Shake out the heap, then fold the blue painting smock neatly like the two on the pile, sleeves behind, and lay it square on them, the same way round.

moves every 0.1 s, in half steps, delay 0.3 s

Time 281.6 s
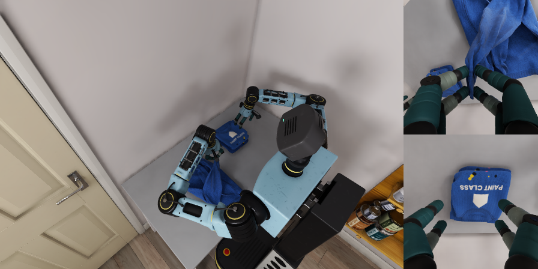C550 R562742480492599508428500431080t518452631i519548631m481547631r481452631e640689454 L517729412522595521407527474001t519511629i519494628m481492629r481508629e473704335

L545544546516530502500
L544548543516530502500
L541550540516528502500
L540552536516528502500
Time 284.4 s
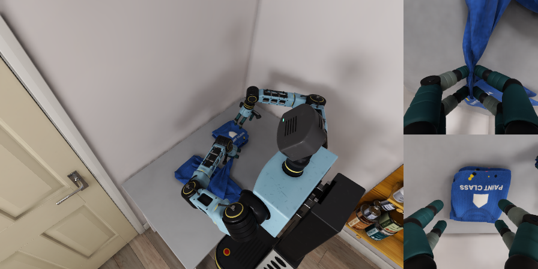C550 R562742480492599508428500431080t518452631i519548631m481547631r481452631e640689454 L545766437534589532411518542001t519511629i519494628m481492629r481508629e493717351

hold
R499498496
R498498495 L499498496
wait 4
L501500496
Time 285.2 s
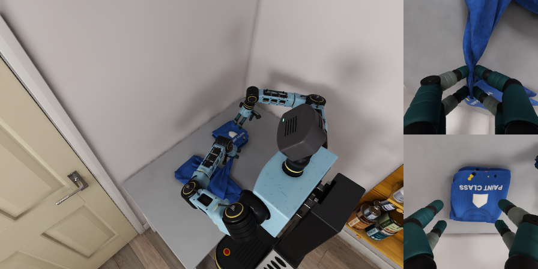C550 R562742480492599508428500431080t518452631i519548631m481547631r481452631e640689454 L545766437534588532411518543001t519511629i519494628m481492629r481508629e493717350

L505502498502502501500
L511504498502504501500
L516506497502504501500
L519506494502506501500
L521508495504506501500
L523508495504506501500
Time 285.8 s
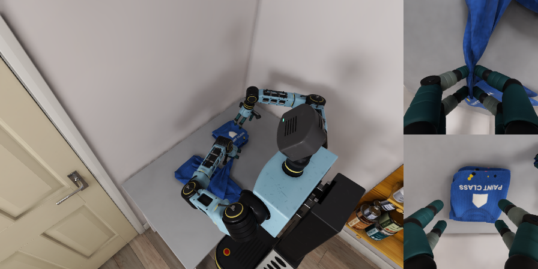C550 R562742480492599508428500431080t518452631i519548631m481547631r481452631e640689454 L546767437534588532412518543001t519511629i519494628m481492629r481508629e493718351

L523508495503506503500
L523506495
L521506495502506501500
L517506495502504501500
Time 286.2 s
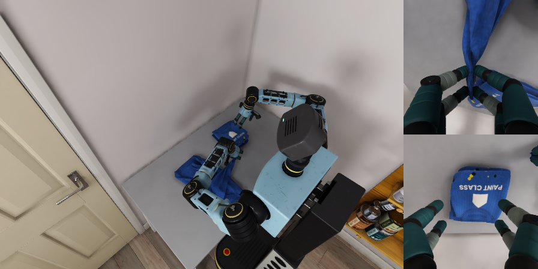C550 R562742480492599508428500431080t518452631i519548631m481547631r481452631e640689454 L549768437534588533413517546001t519511629i519494628m481492629r481508629e494718351

L512504496502504501500
hold
L503500497
hold
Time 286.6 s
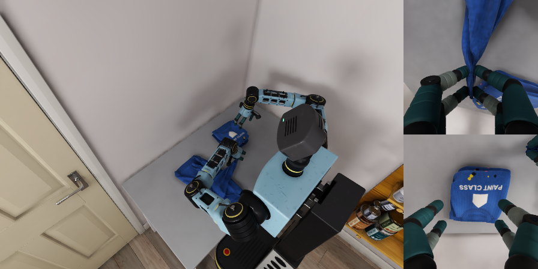C550 R562742480492599508428500431080t518452631i519548631m481547631r481452631e640689454 L553770436534588532414515549001t519511629i519494628m481492629r481508629e496719352

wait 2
L499496497
L495492496500498500500
L493488495498496499500
L491484495498496499500
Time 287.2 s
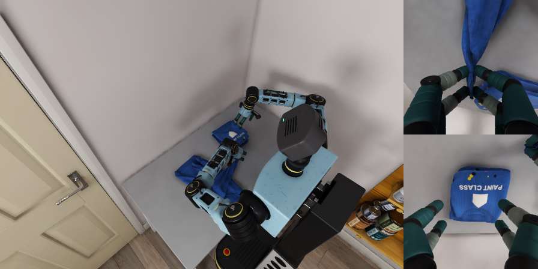C550 R562742480492599508428500431080t518452631i519548631m481547631r481452631e640689454 L554770436534588533415515550001t519511629i519494628m481492629r481508629e496719352

L489482494498494499500
L486478491496494499500
L483474489497492497500
L478470490497490497500
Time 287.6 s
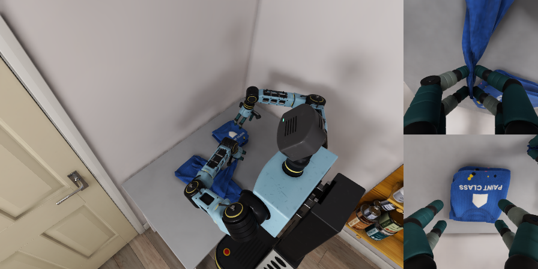C550 R562742480492599508428500431080t518452631i519548631m481547631r481452631e640689454 L553768436534588532414515548001t519511629i519494628m481492629r481508629e496719352

L474468491495490496500
L470466489494488498500
L466464488492488497500
L463464485492486497500
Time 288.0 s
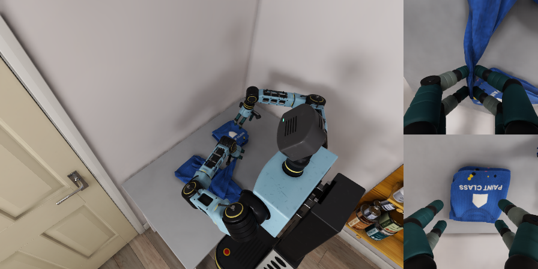C550 R562742480492599508428500431080t518452631i519548631m481547631r481452631e640689454 L550764435533588532411518543001t519511629i519494628m481492629r481508629e493718351

L457466484493484495500
L453470483493484495500
L451474482493482495500
L449482482491482497500
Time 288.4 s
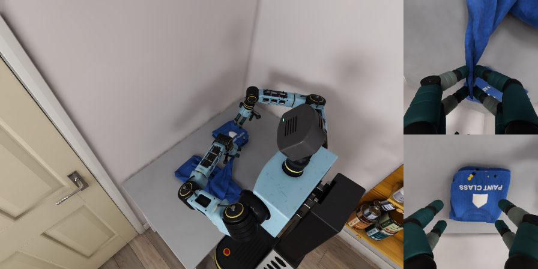C550 R562742480492599508428500431080t518452631i519548631m481547631r481452631e640689454 L544758433532589531409521535001t519511629i519494628m481492629r481508629e490716349

L449488482489480496500
L445492482489476496500
L441494481489472496500
L437494480487472495500
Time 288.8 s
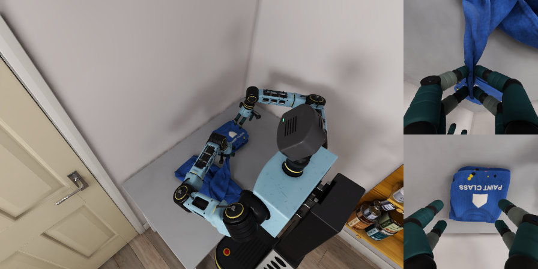C550 R562742480492599508428500431080t518452631i519548631m481547631r481452631e640689454 L535754431531590531406525524001t519511629i519494628m481492629r481508629e485715345

L433494478486472497500t500482491
L431494479486472497500
L428496481486470497500e478486479
L432498482487470495500
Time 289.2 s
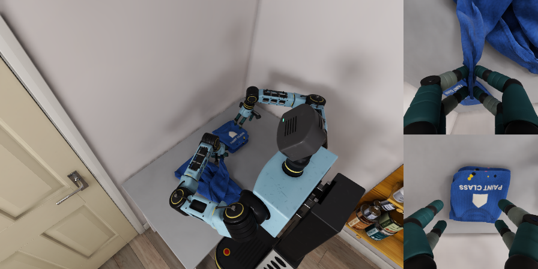C550 R562742480492599508428500431080t518452631i519548631m481547631r481452631e640689454 L525753428529591529404528508001t519511629i519494628m481492629r481508629e482714341

L432498482486470497500
L434498483486472497500
L438498484486472497500
L439504487487472500500
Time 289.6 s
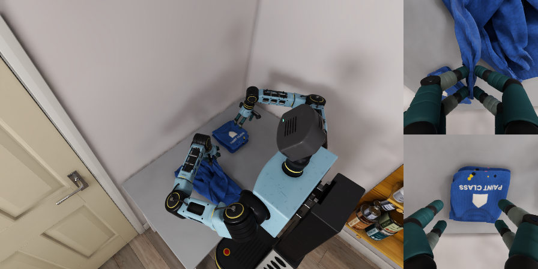C550 R562742480492599508428500431080t518452631i519548631m481547631r481452631e640689454 L513753425527593526405530489001t519510629i519494628m481492629r481508629e478712338

L441512487487472502500
L440522489487472502500
L440528489487474502500
L444534490489474502500
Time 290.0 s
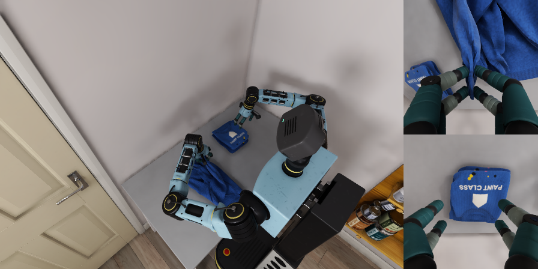C550 R562742480492599508428500431080t518452631i519548631m481547631r481452631e640689454 L503753423524594523409530471001t519510629i519494628m481492629r481508629e476711335

L448538492488474504500
L454540492488472504500
L460540494488474504500
L465536496490478503500
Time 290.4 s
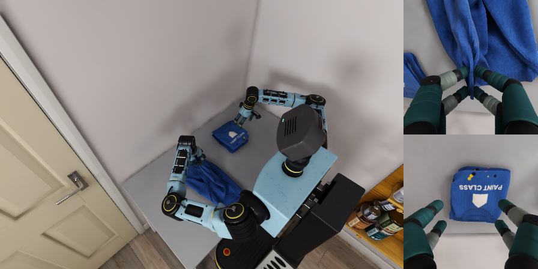C550 R562742480492599508428500431080t518452631i519548631m481547631r481452631e640689454 L493758422520596519414526456001t519511629i519494628m481492629r481508629e476710334

L471532498492482504500
L477530498492486504500
L480528497494490504500
L482526498497492503500
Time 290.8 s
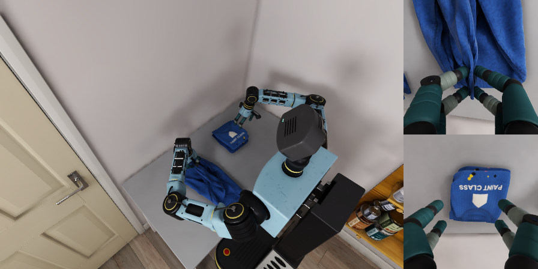C550 R562742480492599508428500431080t518452631i519548631m481547631r481452631e640689454 L486765421516598515421521442001t518511629i519494628m481492629r481508629e477711336

L485524499497492503500
L487522500497494503500
L490522499497494503500
L492518499497494503500
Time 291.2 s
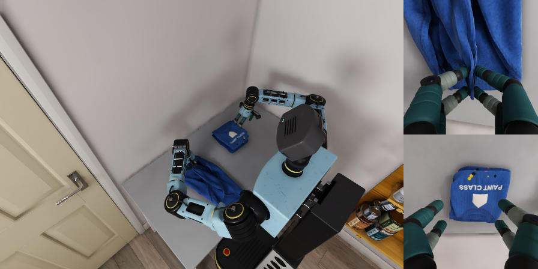C550 R562742480492599508428500431080t518452631i519548631m481547631r481452631e640689454 L482770421513598513425518437001t518511629i519494628m481492629r481508629e478712337

L494516498
L496512499499496502500
L499510497499496502500
L499508497
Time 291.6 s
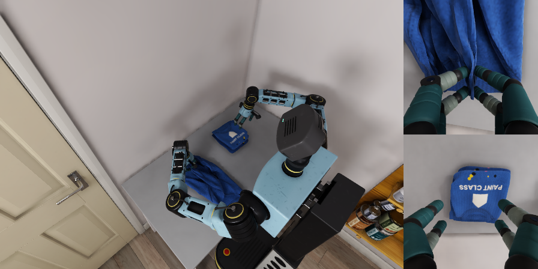C550 R562742480492599508428500431080t518452631i519548631m481547631r481452631e640689454 L480774421511599511427515434001t518511629i519494628m481492629r481508629e479712339

L499506497
L499504497500498500500
L501502498
hold
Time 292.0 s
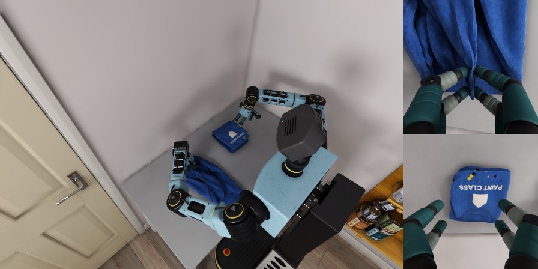C550 R562742480492599508428500431080t518452631i519548631m481547631r481452631e640689454 L480776421510599510428514432001t518511629i519494628m481492629r481508629e480713339

L501500496
hold
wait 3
L499500497497500501500
L499502497
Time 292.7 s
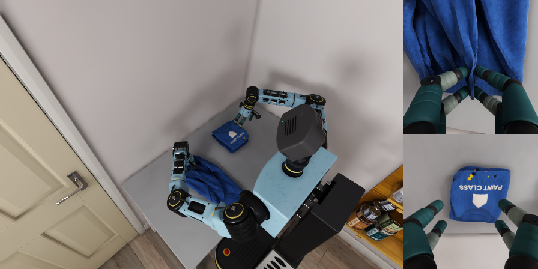C550 R562742480492599508428500431080t518452631i519548631m481547631r481452631e640689454 L480776421510599510428514432001t518511629i519494628m481492629r481508629e480713339

L499504497
L499506497497498501500t500483491i500524485m500525485r500475485
L499508497497498503500t500484492i500523486m500524486r500476486
L499508497t500486494i500519489m500520489r500480489
L498506495497500503500t500490496i500514493m500515493r500485493
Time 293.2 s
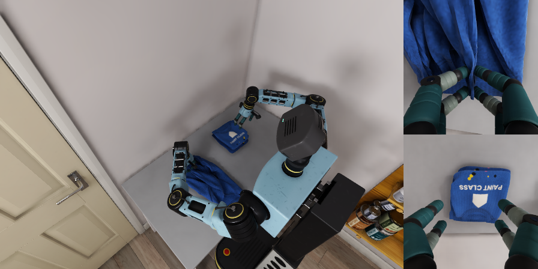C550 R562742480492599508428500431080t518452631i519548631m481547631r481452631e640689454 L480777421510599509428513432001t518511629i519494628m481492629r481508629e480713340

L498502495497500503500t500491497i500512495m500513495r500488495
L499498496497500503500t500494498i500507497m500508497r500492497
Lt500502500i500496500m500497500r500503500
L501496498499500502500t500507501i500489502m500490501r500509501
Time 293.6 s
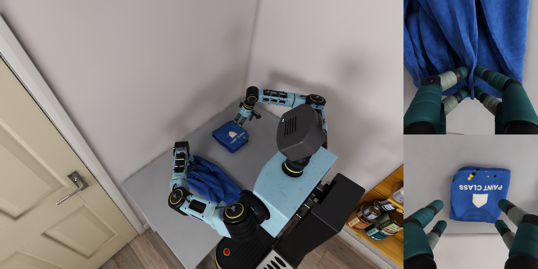C550 R562742480492599508428500431080t518452631i519548631m481547631r481452631e640689454 L479779421508599507428511431001t518511629i519493629m481492629r481508629e481713341

L499496497499500502500t500508501i500488502m500489501r500511501
L499496497499500504500t501509502i500488502m500488502r500512502
L499496496t500507501i500492501r500508501
L499494496497500501500t500506500i500494500m500494500r500506500
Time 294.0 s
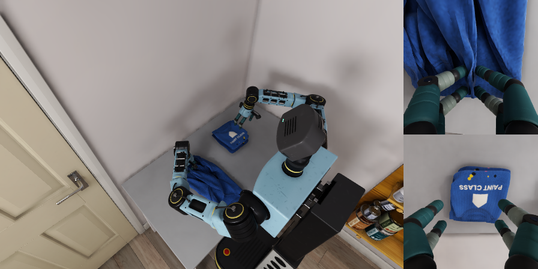C550 R562742480492599508428500431080t518452631i519548631m481547631r481452631e640689454 L479778421507600506428509431011t518515630i519487630m481487630r481513630e481713342

L499492496497500501500t500505500i500495500m500495500r500505500
L498488495497500501500t500504500i500495500m500495500r500505500
L498484495497500503500t500505500i500494500m500494500r500506500
L496476494
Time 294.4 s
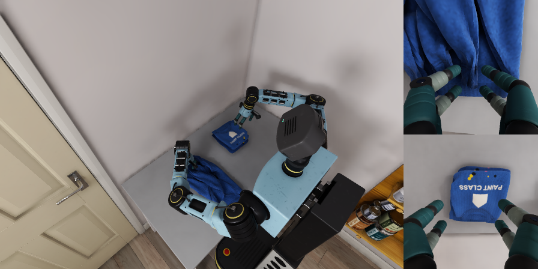C550 R562742480492599508428500431080t518452631i519548631m481547631r481452631e640689454 L479778421505600505428507431030t518524631i519477631m481477631r481523631e481712342

L494470492497500503500t500505500i500495500m500495500r500505500
L493466491
L493468491t500504500i500496500m500496500r500504500
L494474494499500502500t500502500
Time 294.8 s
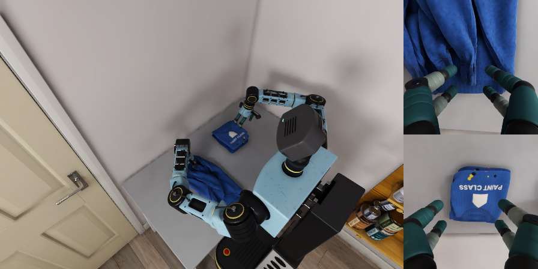C550 R562742480492599508428500431080t518452631i519548631m481547631r481452631e640689454 L478775420504600503428505431041t518529631i519471631m481471631r481529631e481711342

L496482494m500498500
L496488494
L494496492
L491500490
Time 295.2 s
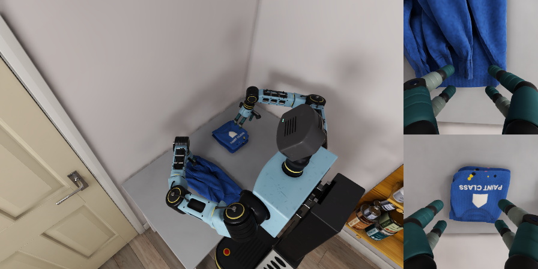C550 R562742480492599508428500431080t518452631i519548631m481547631r481452631e640689454 L477770419503600502428504431049t518533631i519468631m481467631r481532631e479710341

L488504487497500501500
L483506483
L480506480
L478508479499500502500
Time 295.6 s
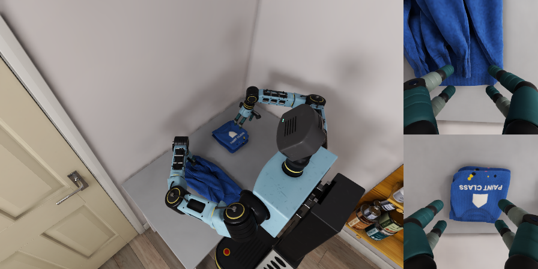C550 R562742480492599508428500431080t518452631i519548631m481547631r481452631e640689454 L476769419502600502428503431049t518533631i519467631m481467631r481533631e478709341

L478506479e490494488
L478508477499500502500
L476506477
L478508479
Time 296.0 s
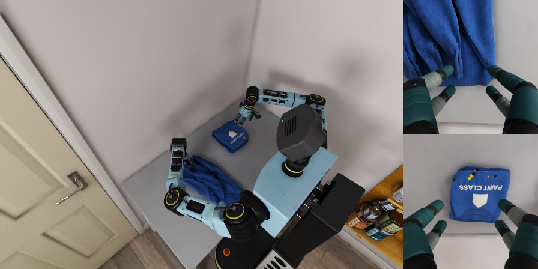C550 R562742480492599508428500431080t518452631i519548631m481547631r481452631e640689454 L472771416502600501428502431049t518533631i519467631m481467631r481533631e478709339

L478506479499500502500
L479506482
L481506482497500501500
L486504486
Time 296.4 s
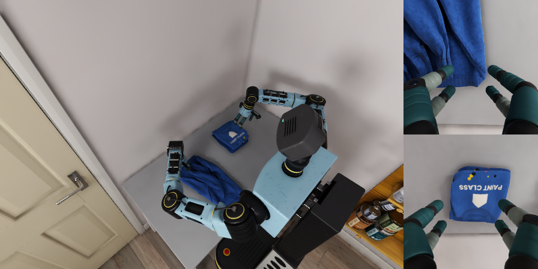C550 R562742480492599508428500431080t518452631i519548631m481547631r481452631e640689454 L468772413501600501428501431049t518533631i519467631m481467631r481533631e476709336

L491502488
hold
L498500495
hold
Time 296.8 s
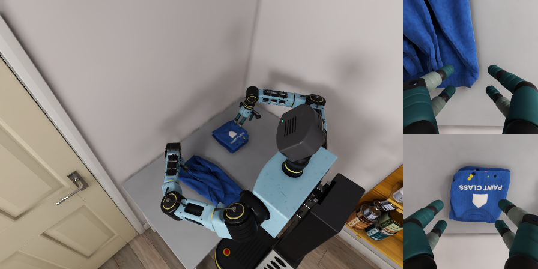C550 R562742480492599508428500431080t518452631i519548631m481547631r481452631e640689454 L465773410500600499428500431049t518533631i519467631m481467631r481533631e475709335

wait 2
L501500498t500502500i500498500m500498500r500502500
L501504498502498501500
L501508498
L501512498503496499500
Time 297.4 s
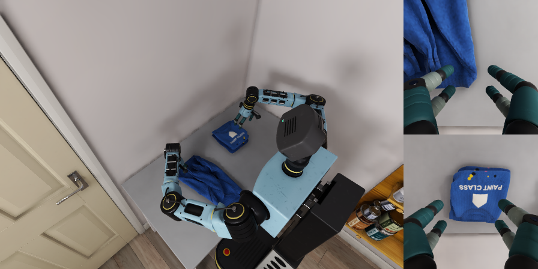C550 R562742480492599508428500431080t518452631i519548631m481547631r481452631e640689454 L465773410500600499428500431049t518533631i519467631m481467631r481533631e475709334

L499514497503496497500
L498516499503494497500
L498518499505494498500
L500518500505494498500
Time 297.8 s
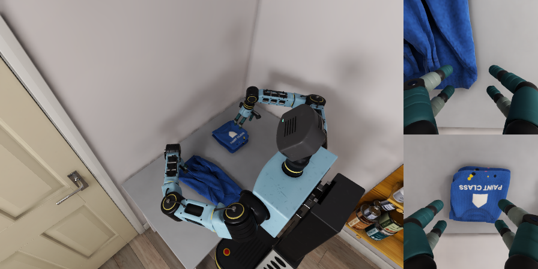C550 R562742480492599508428500431080t518452631i519548631m481547631r481452631e640689454 L465775410501600500429500430052t518534631i519466631m481466631r481534631e475709334

L499520497505496498500
L499518497505496498500
L499518497503496497500
L499516497503494497500
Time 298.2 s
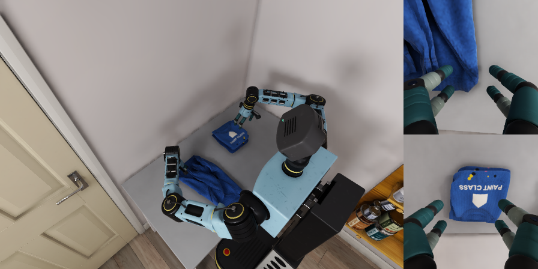C550 R562742480492599508428500431080t518452631i519548631m481547631r481452631e640689454 L465778410502600503431503427053t518534631i519466631m481466631r481534631e476711334

L501512498
L501508498503496499500t500499500i500501500m500501500r500499500
L499504497t500496499i500507499m500507499r500493499
Lt500496500i500504500m500504500r500496500
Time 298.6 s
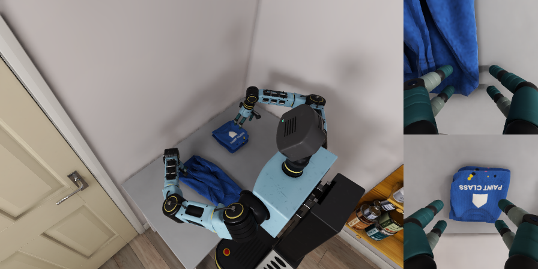C550 R562742480492599508428500431080t518452631i519548631m481547631r481452631e640689454 L464781410504600505434506426053t518534631i519466631m481466631r481534631e476712334

L498500495t500494499i500509499m500509499r500491499
Lt500497500i500502500m500502500r500498500
L498498495t500495499i500508499m500508499r500493499
L498498495t500498501i500501501m500501501r500499501
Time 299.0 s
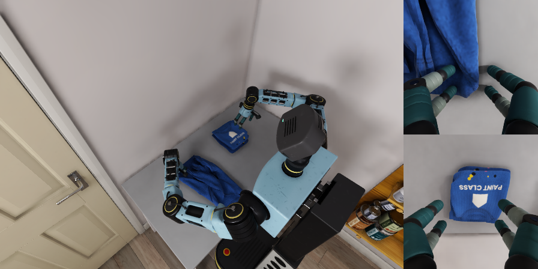C550 R562742480492599508428500431080t518452631i519548631m481547631r481452631e640689454 L464782410504600505435507425045t518531631i519470631m481470631r481530631e477713333

L498498493t500497499i500506499m500506499r500494499
L498498493t500498501i500500501m500500501r500499501
Lt500496499i500506499m500506499r500494499
L498498495t500497501i500501501m500501501r500499501
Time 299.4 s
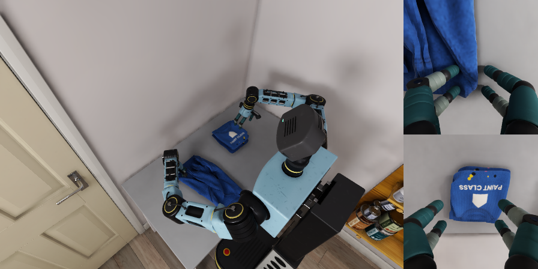C550 R562742480492599508428500431080t518452631i519548631m481547631r481452631e640689454 L464782410504600505435507425035t518527631i519475631m481475631r481525630e476713333

L498498495t500496499i500507498m500507498r500493498
Lt500497501i500501501m500501501r500499501
Lt500496499i500506499m500507499r500494499
L499498496t500501501i500498501m500498501r500502501
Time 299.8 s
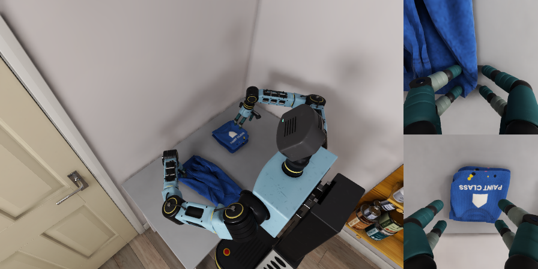C550 R562742480492599508428500431080t518452631i519548631m481547631r481452631e640689454 L463782409504600505435507425028t518523631i519479631m481478631r481522630e476713332

Lt500500501i500498501m500499501r500502501
Lt500501501i500499501m500499501r500502501
Lt500496499i500505499m500505499r500495499
Lt500496500i500503500m500503500r500497500
